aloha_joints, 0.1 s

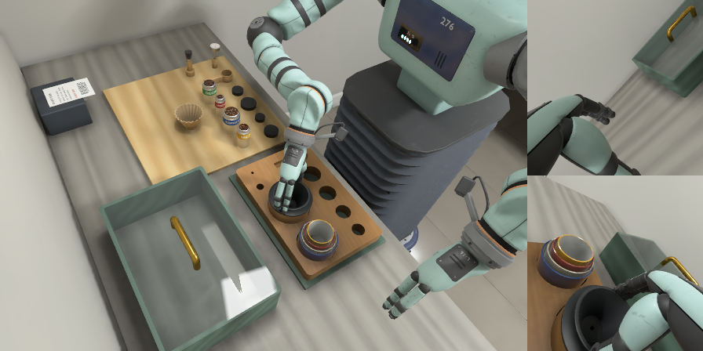R joints 61 24 -62 102 55 -83 81, 464 70 849, -3 12 -99, 87 49 3, 77, tips 13 -5 104, 20 86 105, 5 83 106. L joints 46 101 -39 118 91 -63 61, 479 382 1000, 0 0 -100, -100 0 0, 81, tips 13 10 103, 18 -89 104, 3 -89 105. Torso joints 233. Base. Camera 815 417 1529, -37 -49 -79, -85 53 8
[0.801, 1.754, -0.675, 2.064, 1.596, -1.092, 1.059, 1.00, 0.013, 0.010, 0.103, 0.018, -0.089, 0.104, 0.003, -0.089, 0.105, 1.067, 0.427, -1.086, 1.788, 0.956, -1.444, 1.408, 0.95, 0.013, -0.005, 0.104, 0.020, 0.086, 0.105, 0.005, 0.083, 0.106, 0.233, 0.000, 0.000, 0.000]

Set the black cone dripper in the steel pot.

[0.801, 1.755, -0.675, 2.064, 1.596, -1.092, 1.059, 1.00, 0.013, 0.010, 0.103, 0.018, -0.089, 0.104, 0.003, -0.089, 0.105, 1.068, 0.426, -1.087, 1.787, 0.958, -1.446, 1.409, 0.97, 0.013, -0.006, 0.104, 0.020, 0.087, 0.105, 0.004, 0.085, 0.106, 0.233, 0.000, 0.000, 0.000]
